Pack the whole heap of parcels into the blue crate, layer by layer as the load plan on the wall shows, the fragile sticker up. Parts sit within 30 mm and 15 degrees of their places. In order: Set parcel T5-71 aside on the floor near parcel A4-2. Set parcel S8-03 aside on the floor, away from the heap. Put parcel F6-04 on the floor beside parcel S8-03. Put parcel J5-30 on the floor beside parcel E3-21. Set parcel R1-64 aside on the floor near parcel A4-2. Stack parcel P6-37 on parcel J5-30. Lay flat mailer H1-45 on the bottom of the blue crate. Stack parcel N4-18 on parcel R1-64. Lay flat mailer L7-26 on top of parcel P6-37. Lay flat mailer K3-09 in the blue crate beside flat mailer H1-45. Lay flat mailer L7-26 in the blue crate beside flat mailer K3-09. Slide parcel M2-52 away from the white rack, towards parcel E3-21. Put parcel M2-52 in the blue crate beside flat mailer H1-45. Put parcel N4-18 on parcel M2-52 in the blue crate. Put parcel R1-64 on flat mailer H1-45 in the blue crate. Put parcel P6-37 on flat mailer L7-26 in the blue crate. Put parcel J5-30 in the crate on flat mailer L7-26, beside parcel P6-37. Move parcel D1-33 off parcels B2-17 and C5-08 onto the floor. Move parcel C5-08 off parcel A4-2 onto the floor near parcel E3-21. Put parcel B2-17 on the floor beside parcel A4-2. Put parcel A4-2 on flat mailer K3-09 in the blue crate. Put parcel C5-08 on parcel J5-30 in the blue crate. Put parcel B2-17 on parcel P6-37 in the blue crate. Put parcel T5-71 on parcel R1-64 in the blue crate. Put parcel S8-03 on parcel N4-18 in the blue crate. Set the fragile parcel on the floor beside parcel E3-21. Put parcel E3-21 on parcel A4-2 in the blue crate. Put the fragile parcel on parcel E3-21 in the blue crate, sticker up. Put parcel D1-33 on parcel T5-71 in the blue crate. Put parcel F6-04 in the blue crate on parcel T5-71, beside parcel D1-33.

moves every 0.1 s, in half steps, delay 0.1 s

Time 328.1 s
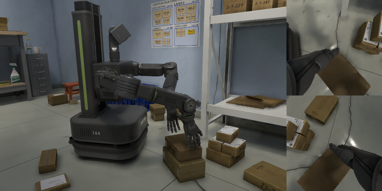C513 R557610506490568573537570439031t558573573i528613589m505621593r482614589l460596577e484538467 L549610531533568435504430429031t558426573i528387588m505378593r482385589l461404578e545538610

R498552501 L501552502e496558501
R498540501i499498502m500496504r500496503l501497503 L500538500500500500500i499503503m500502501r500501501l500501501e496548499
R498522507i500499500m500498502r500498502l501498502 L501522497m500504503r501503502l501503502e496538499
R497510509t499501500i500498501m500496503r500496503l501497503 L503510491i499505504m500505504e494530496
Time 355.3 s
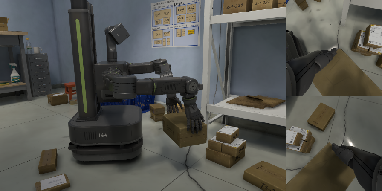C513 R558585501491570571537568437019t550579570i526607593m504613600r483607595l462591582e482535458 L549585533532570436504431427016t551421570i527396595m505390601r483396597l462409583e529530616

R506422542505480503500e530460513 L487420511493480498500e480416504
R510446562504468501500r501492504l502494504e543452521 L480444522493468498500
R513464576504458501500e554452528 L474464530493460498500
R516476585505452503500e563450536 L472476535495454497500
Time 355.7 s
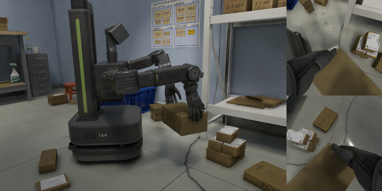C513 R559572505485570570541569440019t550579570i526607593m504613600r483607595l462591581e485530460 L547572536538570439510431428016t551421570i527395595m505390601r483396597l462409583e527516617

R516484592505450503500e567448543 L473482539495450497500l500499499
R515486596505450503500e567448547 L475486538495448497500
R514486597505450503500e568452553 L475486538495448497500
R510486598505448503500 L476488535494448496500
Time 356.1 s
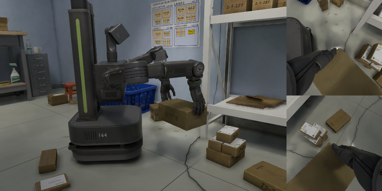C513 R562570516468570564555569453019t550579570i526608593m504613599r483607595l462592581e495522465 L543570543552570450528431433016t551421570i527395595m505390601r483396597l462409583e525510619

R508488601503448503500r501491505e568468559 L480486536494448496500e487468504
R507488601503448503500e566468564 L482488535494448496500e484464503
R505488604503448503500e565472569 L486486534496448495500e482462502
R503488604503450503500e562474572 L488486534496446495500e482464502
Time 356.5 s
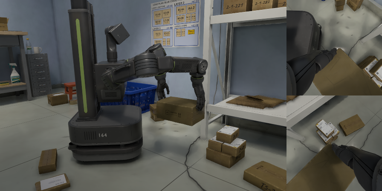C513 R565568529452570553566569469019t550579570i526608593m504613599r483607595l462592581e505516474 L539568550563569466544431443016t551421570i527395595m505390601r483396597l462409583e524506621

R500490606504450505500e560472579 L491486535496446495500e484468501
R498490606504450505500e557476582 L492486534496446495500e484468503
R496490607504448505500e555476587 L495486535496448495500e484470503
R493488606503448503500e550478591 L499486534498448494500e484472503
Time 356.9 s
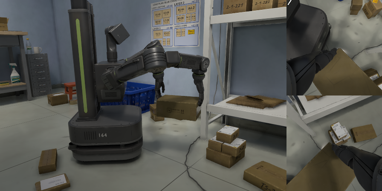C513 R566566543439570538571569488019t550579570i526608593m504613599r483607595l462592581e514511485 L536567556570569484558431457016t551421570i527395595m505390601r483396597l462409583e521501621

R491488604501448504500e548484593 L501486535498448494500e485474505
R488490603501450504500e541482596 L503488535498448494500l500499498e485476505
R486490597502454506500e536486594 L505488532498450494500e487478506
R485492581502462506500 L507490527498458494500e489482506
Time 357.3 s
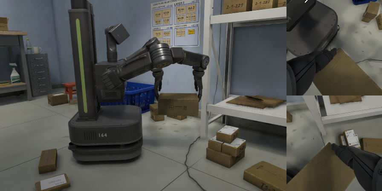C513 R567565558431570520572569508019t550579570i526608593m504613599r483607595l462592581e522508499 L534565562572570503568431474016t551421570i527395595m505390601r483396597l462409583e519497622

R485494562502470506500 L510490522498468494500
R486496539
R486498522
hold
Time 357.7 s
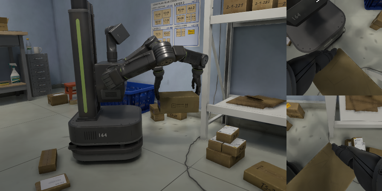C513 R567564568429570508569569521019t550579570i526607593m504613599r483607595l462592581e526507510 L534564566570570516572431487016t551421570i527395595m505390601r483396597l462409583e517494622

L510498505
L509498503500498494500
hold
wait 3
Rr501492505 B499504502
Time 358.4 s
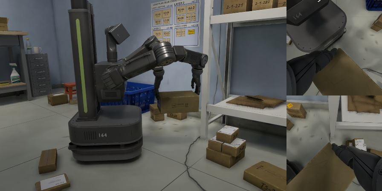C513 R567564569429570507569569522019t550579570i526607593m504613599r483607595l462592581e526507510 L533564566570570517572431488016t551421570i527395595m505390601r483396597l462409583e517494622

B499510506
B498516510
Rr501491505 B497522514
B495528517
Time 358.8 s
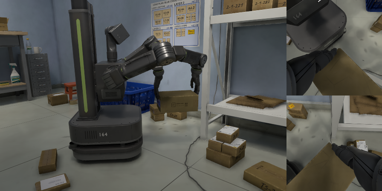C513 R566564574428570506569569523019t550579570i526607593m504613599r483607595l462592581e526507515 L533564571569570518572431489016t551421570i527395595m505390601r483396597l462409583e516494627

B494534521
B493540524
B492545527
B492549530
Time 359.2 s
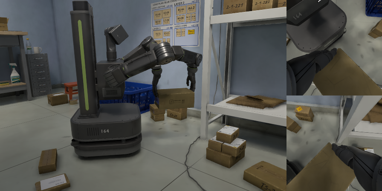C513 R564564595428570502567569527019t550579570i526607593m504613599r483607595l462592581e527507534 L531564590568570523572431493016t551421570i527395595m505390601r483396597l462409583e511494645

B491554533
B490558536
B488562538
B488565540
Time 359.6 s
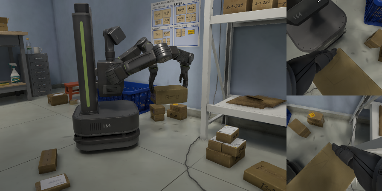C513 R557564629428570495564569533019t550579570i526607593m504613599r483607595l462592581e527507564 L525564621566570529573431500016t551421570i527395595m505390601r483396597l462409583e500494673

B487568542
R487500498497500505500 B487571544
R487498498 B487573545
B486574545
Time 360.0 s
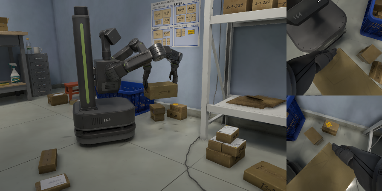C513 R544564670430570486560569541019t550579570i526607593m504613599r483607595l462592581e522507603 L513564659562570537572431509016t551421570i527395595m505390601r483396597l462409582e482494708

B486575546
B486575546
B486575546
L509498508 B486574546
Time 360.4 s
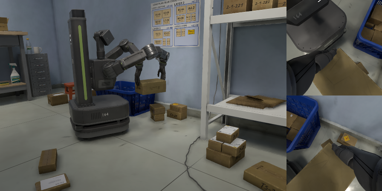C513 R524564715432570477554569549019t550579570i526607593m504613599r483607595l462592581e511507645 L495564699556570544570431519016t551421570i527395595m505390601r483396597l462409582e457494743

B486573546
B486572544
B487570543
B488567541
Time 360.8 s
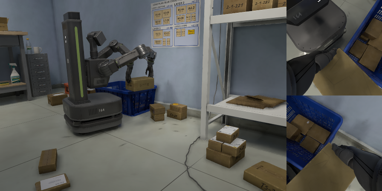C513 R499564755436570468547569555019t550579570i526607593m504613599r483607595l462592581e495507684 L472564736550570551567431528016t551421570i527395595m505390601r483396597l462409582e429494775

B488564539
B489561537
B490557535
B491552532
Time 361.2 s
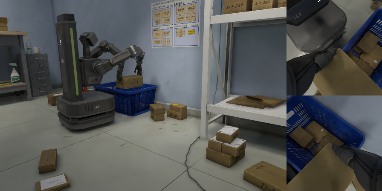C513 R472564788440570461540569560019t550579570i526607593m504613599r483607595l462592581e476507717 L448564765544570557564431535016t551421570i527395595m505390601r483396597l462409582e400494799

B492547529
B493542526
B494537523
B495531519
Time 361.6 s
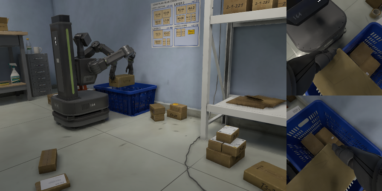C513 R450564810444570456535569564019t550579570i526607593m504613599r483607595l462592581e460507740 L427564785539570560560431541016t551421570i527395595m505390601r483396597l462409582e377494815

B496526516
B497520512
B498514508
R490500491 B499507504
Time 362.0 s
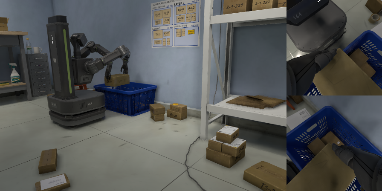C513 R437564822446570453532569565019t550579570i526607593m504613599r483607595l462592581e450507752 L415564796536570562558431544016t551421570i527395595m505390601r483396597l462409582e364494823

hold
hold
hold
hold
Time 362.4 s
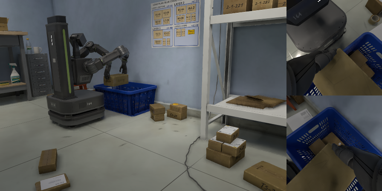C513 R435564823446570453531569566019t550579570i526607593m504613599r483607595l462592581e449507753 L414564797535570562558431544016t551421570i527395595m505390601r483396597l462409582e362494824

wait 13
R494500496497506503500 L504498518505504496500
R498500501497512503500 L503498527505510496500
R507500508497524503500 L503498546505522496500
R513500515495534504500 L502498563504532494500e465490535
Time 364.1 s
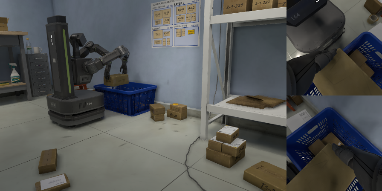C513 R435564824445570455533569565019t550579570i526607593m504613599r483607595l462592581e449507753 L413564799537570562559432542016t551421570i527395595m505390601r483396597l462409582e361494825

R520502521495542504500 L500500576504542494500e453482537
R523502524495548504500 L501500584504546494500e444476536
R521502525497550503500 L503500590504550494500e443478536
R519502525497552503500 L506498593503550495500m500513506e441490545
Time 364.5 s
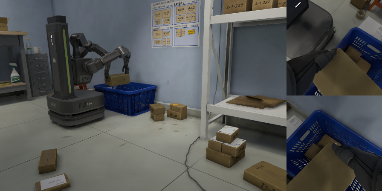C513 R440564828436570467546569556019t550579570i526607593m504613599r483607595l462592581e449508754 L413565808549570552567431529016t551421570i526395595m505390601r483396597l462409582e355492830

R517502526497552503500 L508498594503552495500
R515502527497552505500 L509498596503552495500
R513502525497552505500 L511500595503552495500e444508546
R511502526497552505500 L513498595504552492500e446506541
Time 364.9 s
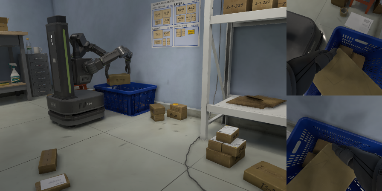C513 R444564833430570485560569542019t550579570i526607593m504613599r483607595l462592581e448508755 L413565821561570537572432510016t551421570i526395595m505390601r483396597l462409582e346492838

R509502527499552504500 L517498595504552492500e448512541
R506500525499552504500 L519498595502552493500
R503502527499552504500 L521498594502552493500
R501500527500554506500 L523498594502550493500
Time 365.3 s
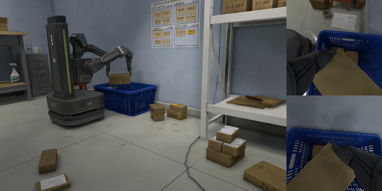C513 R448565838429570505569569524019t550579570i526607593m504613599r483607595l462592581e448507756 L415565835569570519572431490016t551421570i526395595m505390601r483396597l462409582e338494845

R499500530500554506500e495502510 L525498593502550493500
R496500531500552506500e494504513 L527498592500552494500
R494500532500552506500e494508515 L529500592500552494500
R492500534501552504500e492508515 L531500591500552494500l500500499
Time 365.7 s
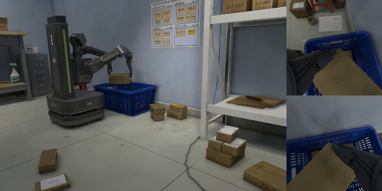C513 R450566843432570524572569504019t550579570i526607593m504613599r483607595l462592581e447507757 L418566848571570499567431472016t551421570i526395595m505390601r483396597l462409582e332500852

R491500535501552504500e491508518 L534498590499552492500l500500499
R489500537503552503500e490508520 L536498587499552492500l500499499
R487500538504552505500e489508523 L538498587499552492500
R486500539504552505500e486508526 L538502582500550494500
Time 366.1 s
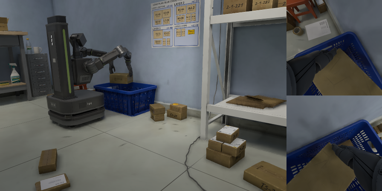C513 R451566848441570541571569485019t550579570i526607593m504613599r483607595l462591581e446507759 L421566862569570480557431455016t551421570i526395595m505390601r483396597l463410583e330507856

R485510537504548505500e486512528 L538510574498546494500
R484524535503542503500r501492504e491524528 L535524560498540494500
R486550528503530503500 L528550539498530494500
R488572521503520503500 L520574521l499499498
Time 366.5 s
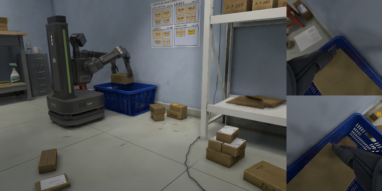C513 R451569853453570554565569468018t550579570i526607593m504612600r483606595l462591582e444508762 L426569874562570464544431443016t551421570i527396595m505390601r483396597l463410583e334515858

R487592513i500494504 L514594504498510494500
R488604508i500495504m501493504r501493504 L511604496
R490610508e513572515 L509608490l500499498
R490612508i499495503m500494504 L507610489
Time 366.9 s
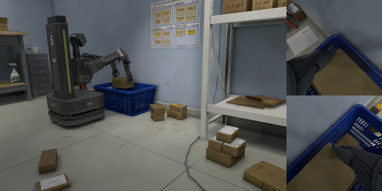C513 R451583854456570557563569464019t550579570i526607593m504613600r483606595l462591582e445514765 L427583877560569461540431440016t551421570i526396595m505390601r483396597l462410583e337523859

R490612508i499494503m500493504r501492505 L507612489
R489612506i499493504m500492505e506586519 L507612489
R489612506e503588516 L509612489
R489608506i500494504m500492504e501592515 L509610489l500499498
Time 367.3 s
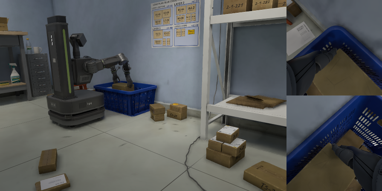C513 R451600854456570557563569464018t550579570i526607593m504612600r483606595l462591582e446525767 L427600877560569461540431440015t551421570i526396595m505390602r483396597l463410583e339531860

R489596506e498584513 L508596487l500499498
R490582508r501492504e492576513 L508582487l500499498
R490566508 L509564489
R490554508m500493504 L509554489
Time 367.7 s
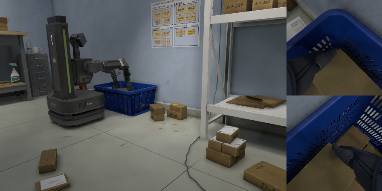C513 R451615854456570557563569464018t550579570i526606594m504612600r483606596l462591582e447537768 L426615877560569461540431440015t551421570i526396595m505390602r483397597l463410584e341540859

R490546508 L509546489i498509504
R488536508i499495503m500494504r501493504 L509538489
R488524508 L509524489i499509504
Li499509505
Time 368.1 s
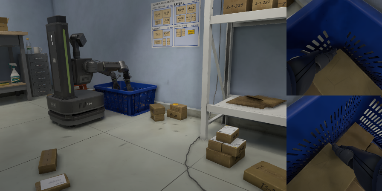C513 R451623854456570557563569464018t550579570i526607594m504612600r483606595l462591582e446543769 L426623877560569461540431440015t551421570i526396595m505391602r483397597l463410584e343545858

Ri500495503
Rm500493504r501492504 Lm500511505r502510504
R489498506
hold
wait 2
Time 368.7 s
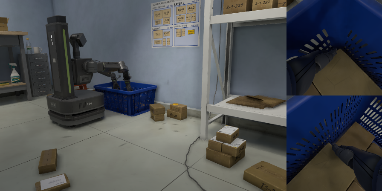C513 R451624854457570557563569464018t550579570i526606594m504612601r483605595l463590582e445544770 L426624877560569461540431440015t551421570i526396596m505391602r483397597l463410584e343547857

Rr501493504 Ll499499498
Rm500494503 Lt507505502i500497498m500495497r499496498
R492498507t501499501i499496502m500495502r500495503l501496502 L509496489r499495497l499499499
R493498504t504497502i500500499m501501499r500501500l500499500 L506496492i500494495m500491494r499492495l498497496
R496498501t506496502i501504497m501506496r499505497l499503498 L501498496i501495496m500492494r499493495l498497496
R499498498t506496502i500502499m500504497r500503498l499502499 L498498501i501495496m500493494r499493495l498496495
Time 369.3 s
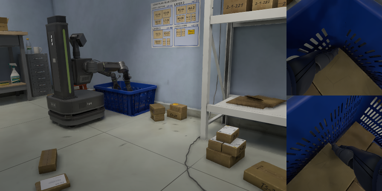C513 R451624854456569557563569464019t552578571i526606594m504612600r483606595l463591582e445545770 L427624876561569460539431440025t557426572i526391592m505384598r482391593l462407581e344547857

R504498494i501506496m500508494r499507494l498505496 L495498504i501496497m500497497r500497497l498496494
R506496494i500502499m500503498r500503498l499502498 L493496504i500499499l498495493
R506492494i501503497m500504497r499504497l499503497 L495492504r500501500l499496496
R503484497l500501499 L497484503l500498498
